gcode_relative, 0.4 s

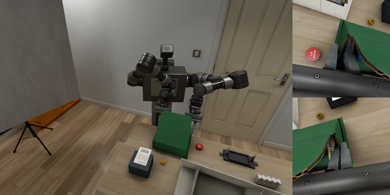R 454 -30 133, 63 -19 -76, -32 -95 -3, 2. L 515 166 131, 63 -20 -75, -27 -96 2, 16. Base. Camera 1244 -62 871, -83 -6 -55, -7 100 -1

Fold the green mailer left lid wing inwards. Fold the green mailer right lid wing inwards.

T1 G91 G1 X0.0 Y0.0 Z0.0 A0.0 B0.0 C0.0 S0.0
T2 G91 G1 X-5.3 Y2.8 Z6.2 A-0.1 B1.4 C0.0 S16.0
